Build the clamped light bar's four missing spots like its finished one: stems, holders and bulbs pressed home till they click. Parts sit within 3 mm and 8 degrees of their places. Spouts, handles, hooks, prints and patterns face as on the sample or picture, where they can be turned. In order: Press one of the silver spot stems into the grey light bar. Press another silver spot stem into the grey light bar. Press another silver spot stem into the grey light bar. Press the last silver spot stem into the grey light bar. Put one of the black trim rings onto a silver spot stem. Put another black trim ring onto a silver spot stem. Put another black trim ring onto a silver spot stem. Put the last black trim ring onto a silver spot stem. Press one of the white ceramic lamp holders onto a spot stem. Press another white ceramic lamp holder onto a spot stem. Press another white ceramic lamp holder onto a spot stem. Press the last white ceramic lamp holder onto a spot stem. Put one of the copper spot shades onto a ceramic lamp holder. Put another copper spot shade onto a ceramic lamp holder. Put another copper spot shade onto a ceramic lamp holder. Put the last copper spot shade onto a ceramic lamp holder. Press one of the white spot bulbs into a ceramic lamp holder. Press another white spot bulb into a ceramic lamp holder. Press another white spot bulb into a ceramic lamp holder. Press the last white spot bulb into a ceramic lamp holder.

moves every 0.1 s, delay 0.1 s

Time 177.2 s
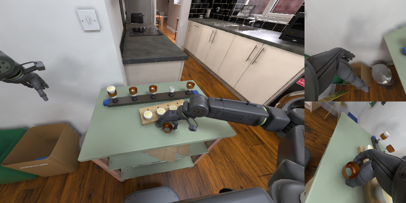C544 R520616321500600500404500528056t512505604i520574605m505574605r492534555l482532550e611566287 L388568334500600500560500420081t513510603i518411604m503410605r489410602l476412586e376528243 E491544

Rl500501500
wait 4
R500500500r500499500
hold
hold
hold
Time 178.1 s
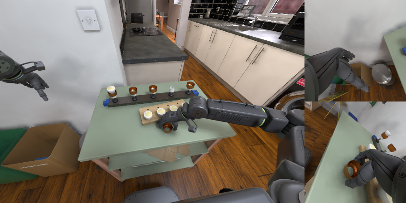C544 R520618321500600500404500528058t512504604i520574605m505574605r492534556l482533550e611567287 L388568334500600500560500420081t513510603i518411604m503410605r489410602l476412586e376528243 E491544

R500499499t500504500i500497500m500497500
Rt500506500i500494500m500495500
Rm500495500
Rt500505500i500495500m500495500
Rt500500501i500499500m500495500
Rm500499500
Rt500506500i500498500m500499500r500500499
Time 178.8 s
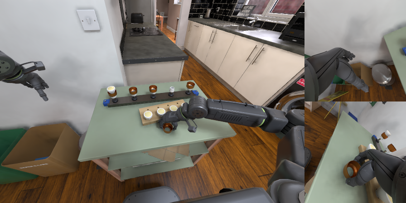C544 R520618321500600500404500528048t512508605i520569605m505568605r492533556l482533550e611567287 L388568334500600500560500420081t513510603i518411604m503410605r489410602l476412586e376528243 E491544

Rt501512499i500495500m500497499r500500498l500500498
R500499499t501514498i499494500m500495499r500500497
R500494499l501500498
R500486499i499493499m500493498r500500498l501501498
R501474502m500493499r500500498e501488502
R502464506t500512499r500500498l500500498e499484504
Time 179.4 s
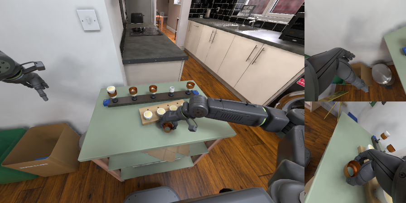C544 R520616321500600500404500528045t513510604i520568605m505568605r492533552l482534547e611566287 L388568334500600500560500420081t513510603i518411604m503410605r489410602l476412586e376528243 E491544

R504456520500501499500
R507454534500503500500m500494499r500500498l500500498
R510458549500504500500
R511465558500504500500
R512473564500505500500r500501498l500501498
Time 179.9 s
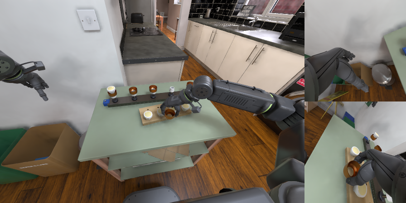C544 R522599333500600500405500531045t512510605i520568605m505568605r492533550l482534545e610560290 L388568334500600500560500420081t513510603i518411604m503410605r489410602l476412586e376528243 E491544

R513479566500505500500
R514485568501506500500e477494523
R514490569501506500500
R514495569501506500500r500501499
R514498569501506500500
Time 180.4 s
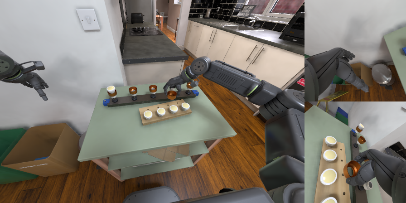C544 R528591360500600499407500538045t512510605i520568605m505568605r492534548l482535543e602557299 L388567333500600500560500420081t513510603i518411604m503410605r489410602l476412586e376528243 E491544

R513502562501505499500
R511506554502504499500
R508510540502503499500r499501500
R506511527
R504509515501502499500
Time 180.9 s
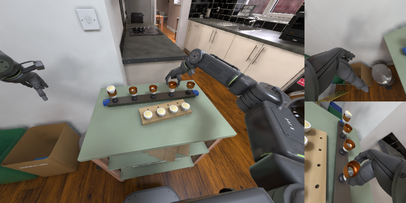C544 R532593382500600499410500543045t512510605i520568605m505568605r492535547l482535543e588558308 L388567333500600500560500420081t513510603i518411604m503410605r489410602l476412586e376528242 E491544

hold
hold
hold
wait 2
R501501499501500501500
R501503499501500502500
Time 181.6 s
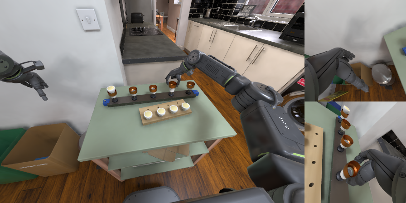C544 R533595385501600500410501544045t512510605i520568605m505568605r491536547l482535543e585559310 L388567333500600500560500420081t513510603i518411604m503410605r489410602l476412586e376528242 E491544

R501505499
R500506499500500502500
R500507498
R500506498
R501507498
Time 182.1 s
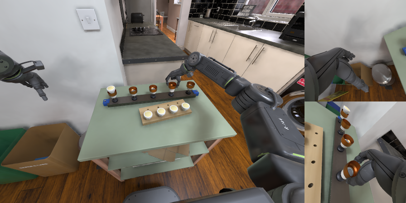C544 R533596386498600501410498544045t512510605i520568605m505567605r491536547l482535543e585560310 L388567333500600500560500420081t513510603i518411604m503410605r489410602l476412586e376528242 E491544

R501508499
hold
hold
hold
R501501499t501510499i500496500m500495499
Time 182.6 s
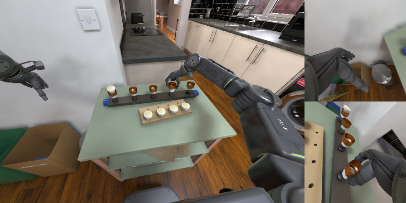C544 R533598386498600500410498544045t512510605i520567605m505568605r491536547l482535543e585561310 L388567333500600500560500420081t513510603i518411604m503410605r489410602l476412586e376528243 E491544

R501499499t500503500i500499500m500498500
Rt500499500i500501500m500501500
Rt500499500i500501500m500501500
Rt500498500i500502500m500502500
Rt500498500i500503500m500502500
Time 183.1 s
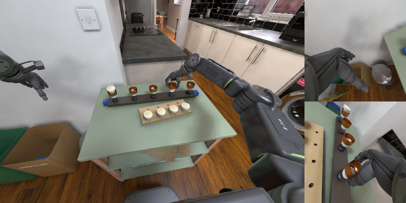C544 R533598385498600500410498544048t512508605i520568605m505569605r491536547l482535543e585561310 L388567333500600500560500420081t513510603i518411604m503410605r489410602l476412586e376528242 E491544

Rt500495500i500506500m500506500r500499501l500500501
Rt500495500i500506500m500506500r500498503l501498502
Rr500499505l500498504
Rl500499503
R500494499t501499500r500500502
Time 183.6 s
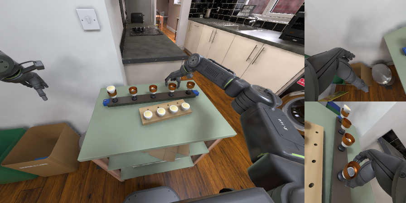C544 R533598385498600500410498544060t512503605i520575605m505576605r491534550l482533545e586561310 L388567333500600500560500420081t513510603i518411604m503410605r489410602l476412586e376528242 E491544

R500486498r500500502l501500501
R500480490l501500501e507489497
R499478474r500500502l500500501
R498482455500500499500r500500502l500500501
R497489439l500500501
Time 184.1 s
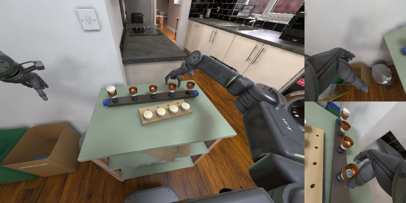C544 R533594383498600501410498544061t513502605i520576605m505576605r491534553l482533548e588559308 L388568333500600500560500420081t513510603i518411604m503410605r489410602l476412586e376528242 E491544

R497498431l501500501
R496507427r500500501l501500501e541501466
R496516431499500500500e535501468
R497523441l500500501
R498526456
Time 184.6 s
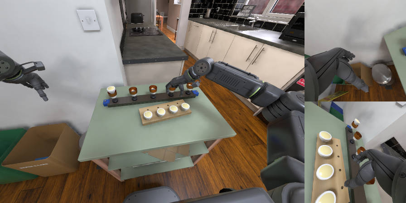C544 R531593358500600501411499545061t513502605i520576605m505576605r491534555l482533549e605558296 L388568333500600500560500420081t513510603i518411604m503410605r489410602l476412586e375528243 E491544

R499526472
R499521485
hold
hold
hold
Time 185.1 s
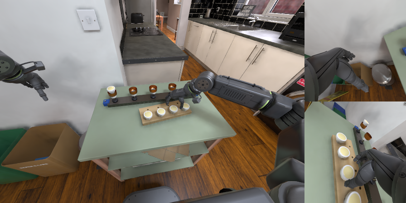C544 R530602346500600500410499545061t513502605i520576605m505576605r491534556l482533550e610560290 L388568334500600500560500420081t513510603i518411604m503410605r489410602l476412586e376528243 E491544

hold
R501506499t500502500i500497500m500497500
R501513499i499498500m500499500
R501516499t500507500i499496500m500497499r500500499l500500499
R501514499t500503500i500499500m500498500r500499500l501500500
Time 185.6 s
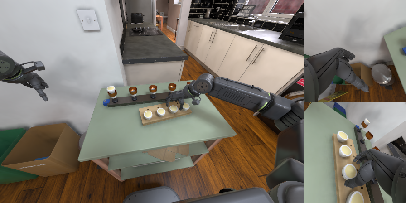C544 R530605346500600500410499544058t513503605i520574605m505575605r491534556l482533550e610561290 L388568334500600500560500420081t513510603i518411604m503410605r489410602l476412586e376528243 E491544

R501509499t500504500i500497500m500497500r500500499
Rt500499500i501500500m500499500r500500501l500500501
Rt500499500
Ri500501500
R500499499
Rr500500499
Rt500505500i500494500m500495500
hold
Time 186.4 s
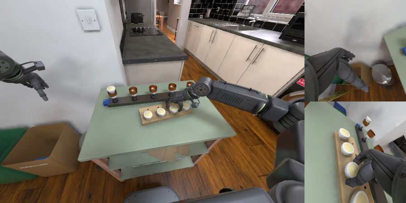C544 R530608346500600500410499544053t513506605i520572605m505572605r491534556l482533550e610562290 L388568334500600500560500420081t513510603i518411604m503410605r489410602l476412586e376528243 E491544

Ri500495500m500495500
Rt500504500i500495500m500495500
Rt500504500i500495500m500495500
Rt500499500i499500500m500495500
Rt500511499i499496500m500496499l501500499
Rt501523496i499491499m500492498r500500498l501500498
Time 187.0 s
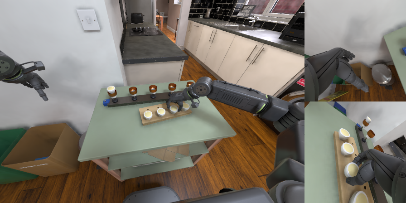C544 R530608346500600500410499544042t513510605i520565605m505565605r491534555l482533550e610562290 L388568334500600500560500420081t513510603i518411604m503410605r489410602l476412586e376528243 E491544

Rt502532491i499486497m500488496
Rt502530492i499485497m500487496r500500497l501500498
R500497499t503531491i498483496m500484495l501500498
R500491499r500500498
R500481500r500500498l500500498
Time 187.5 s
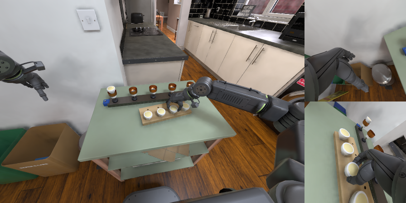C544 R530608346500600500410499544039t513513605i520565605m505565605r492534552l483533547e610562290 L388568334500600500560500420081t513510603i518411604m503410605r489410602l476412586e376528243 E491544

R498469502
R494459507r500500498l500500498
R486451516
R478450526r500501498l500500498
R470455535e463483536
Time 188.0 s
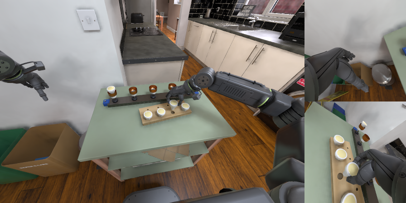C544 R529596348499600500410499544039t513513605i520564605m505565605r492533550l482533545e608559293 L388568334500600500560500420081t513510603i518411604m503410605r489410602l476412586e375528243 E491544

R464464541500500499500
R460473546
R458482549r500501499l500501499
R457490551
R460499547
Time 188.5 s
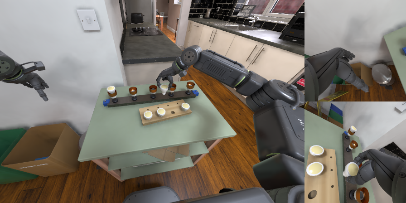C544 R515582365500600499410501544039t513513605i520564605m505565605r492535548l482533543e590554307 L388568333500600500560500420081t513510603i518411604m503410605r489410602l476412586e376528242 E491544

R465508540
R475516529r499501499l500501500
R487520516
R496519506
R500512501
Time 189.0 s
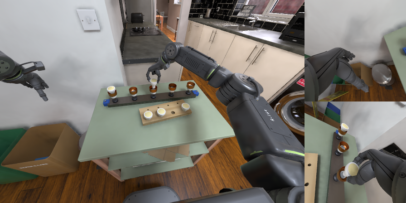C544 R502585380501600499410501544039t513513605i520564605m505565605r491536547l482535543e571554316 L388568333500600500560500420081t513510603i518411604m503410605r489410602l476412586e376528242 E491544

hold
hold
hold
hold
R501501499e500497500
R501503499
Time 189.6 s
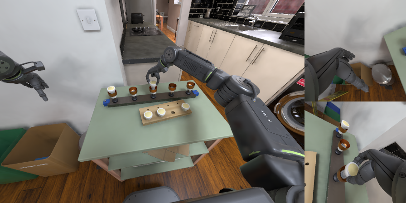C544 R502588381500600500410500544039t513513605i520564605m505565605r491536547l481535543e570556316 L388568333500600500560500420081t513510603i518411604m503410605r489410602l476412586e376528242 E491544

R501504498
R501505498
R501505498
R501506499
R501506499
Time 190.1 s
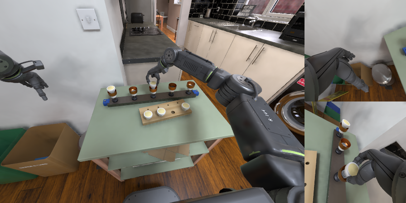C544 R502589381500600500410500544039t513513605i520564605m505565605r491536547l481535543e571555316 L388567333500600500560500420081t513510603i518411604m503410605r489410602l476412586e376528242 E491544

R501506499
R501506499
R501506499
R501508499
R500509499
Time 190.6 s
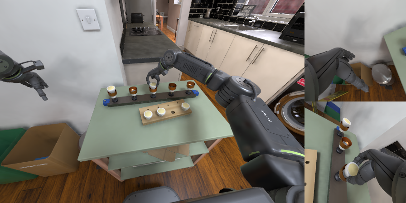C544 R502591381500600500410500545039t513513605i520564605m505564605r491536547l481535543e571556316 L388567333500600500560500420081t513510603i518411604m503410605r489410602l476412586e376528243 E491544

R500511499
R501513500
R501513500
hold
hold
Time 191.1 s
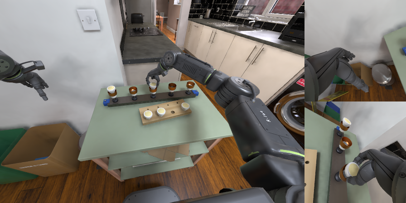C544 R501592381500600501410500545039t513512604i520563605m505564604r491536547l481535543e570557317 L388567334500600500560500420081t513510603i518411604m503410605r489410602l476412586e376528244 E491544

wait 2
R502505499t502525495i499488498m500489498
R502500499t500509499i500496499m500496499
R502499499t500499500i500501500m500501500
Rt500499500
Rt500499500i499502500m500502500
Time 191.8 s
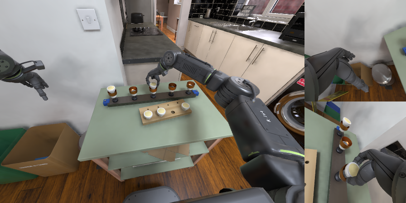C544 R502592381500600500410500545041t513510604i520564605m505564604r491536547l481535543e571557316 L388567334500600500560500420081t513510603i518411604m503410605r489410602l476412586e376528243 E491544

R501499498t500499500i500502500m500502500
Rt500495499i500506500m500506500r500499501l500500501
Rt500493500i500509501m500509501
Rt500496500i500507500m500507501r500499505l501498504
Ri500503500r500499504l501497504
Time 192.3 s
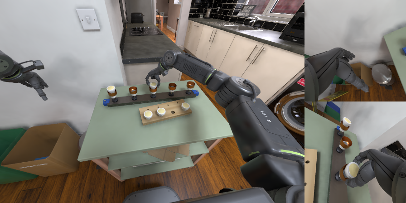C544 R502592381500600500410500544053t513505604i520571605m505571605r491535548l481535543e571556316 L388567333500600500560500420081t513510603i518411604m503410605r489410602l476412586e376528242 E491544

R501495499l501499504
R501488498r501499503l500500503
R499482490
R497480475t500501500r500499502
R494483458r500500502l501500501
